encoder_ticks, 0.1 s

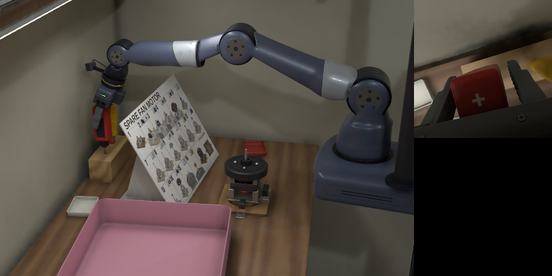R joints -7 77 16 1 66 -1, 819 93 179, 35 5 -93, 13 -99 -1, 62. Torso joints 572. Base. Camera -75 1651 912, 31 -86 -41, -94 -34 0
1972,2927,2227,2057,2797,2038,62,572,0,0,2048

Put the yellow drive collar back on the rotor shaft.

1972,2877,2250,2057,2824,2037,62,572,0,0,2048
